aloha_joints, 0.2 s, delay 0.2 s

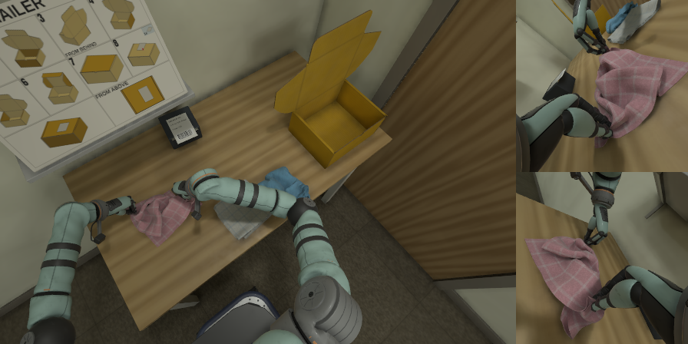R joints 47 39 -28 104 71 -91 44, 558 -144 57, 0 0 -100, 87 49 0, 0, tips 10 33 106, 15 44 106, 4 45 106. L joints 78 22 -55 40 117 -71 -39, 642 27 13, 0 -2 -100, -20 98 -2, 0, tips 12 -35 106, 18 -43 106, 3 -36 104. Torso joints 191. Base. Camera 196 -133 897, 32 -28 -91, -60 -80 3
[1.369, 0.380, -0.958, 0.702, 2.040, -1.235, -0.677, 0.00, 0.012, -0.035, 0.106, 0.018, -0.043, 0.106, 0.003, -0.036, 0.104, 0.815, 0.688, -0.484, 1.821, 1.232, -1.587, 0.771, 0.00, 0.010, 0.033, 0.106, 0.015, 0.044, 0.106, 0.004, 0.045, 0.106, 0.191, 0.000, 0.000, 0.000]

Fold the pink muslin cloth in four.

[1.375, 0.404, -0.959, 0.751, 2.039, -1.248, -0.635, 0.00, 0.014, -0.054, 0.099, 0.017, -0.032, 0.101, 0.004, -0.033, 0.102, 0.815, 0.688, -0.484, 1.824, 1.232, -1.589, 0.773, 0.00, 0.014, 0.055, 0.099, 0.016, 0.030, 0.101, 0.004, 0.040, 0.104, 0.191, 0.000, 0.000, 0.000]
